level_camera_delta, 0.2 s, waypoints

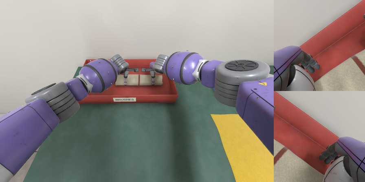R 96 513 551, 0 100 9, -1 -9 100, 92, tips 15 -7 124, 21 100 125, 4 100 125, -13 101 121. L -68 513 549, 0 100 9, 1 9 -100, 92, tips 15 7 124, 21 -100 125, 4 -100 126, -13 -101 122. Base. Head 0 50. Camera 555, 0 77 64, 100 0 0

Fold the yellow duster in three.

R500473498500500500501t500500500i500500501m500500500r500500500 L500474498500500500501t500500500i500500500m500500500r500500500 B500500500
